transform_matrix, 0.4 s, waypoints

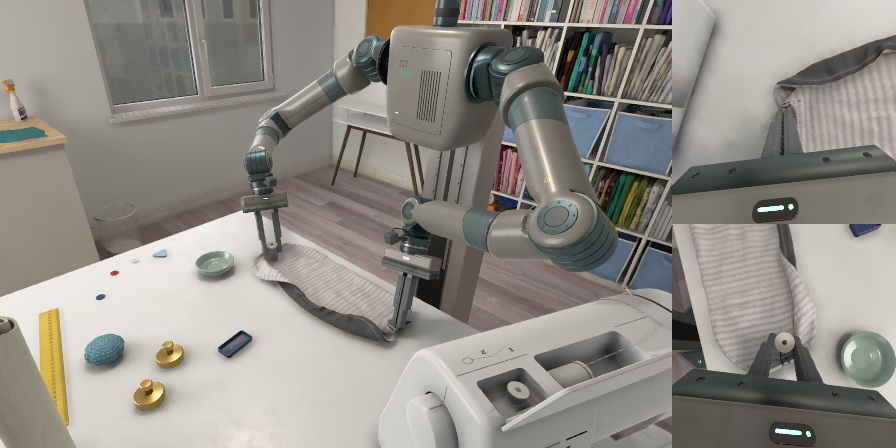R 502 -164 38, 11 42 -90, 97 -25 0, 32. L 402 270 26, 36 22 -91, 20 -97 -16, 2. Camera 947 741 654, -53 -71 -47, -81 59 2
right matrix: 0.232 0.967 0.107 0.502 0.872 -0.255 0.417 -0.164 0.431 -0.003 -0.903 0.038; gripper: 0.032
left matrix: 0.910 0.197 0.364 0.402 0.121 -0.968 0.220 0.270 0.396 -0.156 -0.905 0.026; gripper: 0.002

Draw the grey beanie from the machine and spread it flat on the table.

right matrix: 0.234 0.966 0.109 0.501 0.874 -0.258 0.413 -0.163 0.427 -0.002 -0.904 0.056; gripper: 0.026
left matrix: 0.911 0.197 0.364 0.403 0.121 -0.968 0.221 0.269 0.395 -0.157 -0.905 0.027; gripper: 0.028
